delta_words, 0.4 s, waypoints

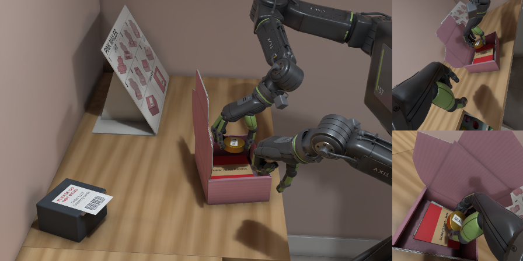R 114 763 1331, -7 100 0, -100 -7 2, 47, tips 15 14 124, 21 74 125, 4 78 126, -13 72 122, -28 72 109. L 175 696 1073, -15 98 16, 65 22 -73, 26, tips 15 -18 125, 15 -75 125, 6 -43 74, -10 -40 66, -21 -39 59. Base. Camera 872, 1 48 88, 100 -3 0

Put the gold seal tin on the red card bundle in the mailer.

R left 1 down 10 close 15t500519497i500491499m500493499r500498499l500500500 L right 0 open 1t500500500i501500500m500500500r500500500l500500500 B500500500
